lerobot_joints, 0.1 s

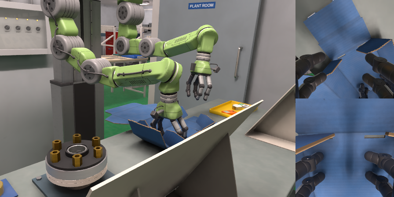R joints -13 10 40 53 142 125 -31, 555 -61 898, 1 12 -99, -100 -1 -1, 62, tips 19 -39 146, 18 38 144, -18 42 146, -18 -42 147. L joints 0 -7 86 30 137 139 -82, 534 160 1018, 2 -16 -99, 85 -52 10, 61, tips 19 39 146, 18 -38 146, -18 -38 147, -18 38 146. Torso joints 776. Base. Camera 999 -721 1269, -62 74 -27, 76 65 5
{"right_j1.pos": -12.7, "right_j2.pos": 9.8, "right_j3.pos": 40.0, "right_j4.pos": 52.8, "right_j5.pos": 142.4, "right_j6.pos": 125.5, "right_j7.pos": -30.6, "right_grip.pos": 49, "right_thumb_x.pos": 18.8, "right_thumb_y.pos": -39.4, "right_thumb_z.pos": 145.7, "right_index_x.pos": 18.4, "right_index_y.pos": 38.2, "right_index_z.pos": 144.1, "right_middle_x.pos": -18.4, "right_middle_y.pos": 41.7, "right_middle_z.pos": 146.2, "right_ring_x.pos": -18.4, "right_ring_y.pos": -41.6, "right_ring_z.pos": 146.5, "left_j1.pos": 0.3, "left_j2.pos": -7.1, "left_j3.pos": 86.3, "left_j4.pos": 30.1, "left_j5.pos": 136.8, "left_j6.pos": 138.5, "left_j7.pos": -81.9, "left_grip.pos": 48, "left_thumb_x.pos": 18.6, "left_thumb_y.pos": 39.0, "left_thumb_z.pos": 146.4, "left_index_x.pos": 18.4, "left_index_y.pos": -37.8, "left_index_z.pos": 146.5, "left_middle_x.pos": -18.4, "left_middle_y.pos": -37.9, "left_middle_z.pos": 146.5, "left_ring_x.pos": -18.4, "left_ring_y.pos": 37.9, "left_ring_z.pos": 146.5, "t1.pos": 775.6, "forward.pos": 0.0, "left.pos": 0.0, "turn_left.pos": 0.0}

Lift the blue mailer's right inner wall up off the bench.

{"right_j1.pos": -12.1, "right_j2.pos": 9.4, "right_j3.pos": 39.4, "right_j4.pos": 51.1, "right_j5.pos": 145.4, "right_j6.pos": 122.6, "right_j7.pos": -29.7, "right_grip.pos": 54, "right_thumb_x.pos": 18.8, "right_thumb_y.pos": -41.4, "right_thumb_z.pos": 146.7, "right_index_x.pos": 18.4, "right_index_y.pos": 42.2, "right_index_z.pos": 146.8, "right_middle_x.pos": -18.4, "right_middle_y.pos": 41.4, "right_middle_z.pos": 146.3, "right_ring_x.pos": -18.4, "right_ring_y.pos": -42.0, "right_ring_z.pos": 146.5, "left_j1.pos": 1.9, "left_j2.pos": -5.0, "left_j3.pos": 83.0, "left_j4.pos": 31.5, "left_j5.pos": 136.4, "left_j6.pos": 140.0, "left_j7.pos": -96.4, "left_grip.pos": 33, "left_thumb_x.pos": 18.6, "left_thumb_y.pos": 29.0, "left_thumb_z.pos": 145.4, "left_index_x.pos": 18.4, "left_index_y.pos": -22.8, "left_index_z.pos": 144.5, "left_middle_x.pos": -18.4, "left_middle_y.pos": -21.9, "left_middle_z.pos": 144.5, "left_ring_x.pos": -18.4, "left_ring_y.pos": 22.9, "left_ring_z.pos": 144.5, "t1.pos": 773.9, "forward.pos": 0.0, "left.pos": 0.0, "turn_left.pos": 0.0}
